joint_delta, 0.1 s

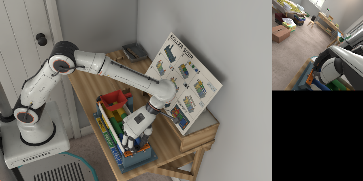R joints 27 28 88 -60 117 110, 455 -302 118, 0 0 -100, -99 -14 0, 20, tips 20 46 176, 34 87 178, 9 88 178, -15 61 79, -31 60 72. Torso joints 454. Base. Camera 135 -995 1232, 28 65 -71, 92 -39 2

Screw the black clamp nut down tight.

R524530453517570547485t503521493i498489496m499489496r500500500l501499501 B500500500
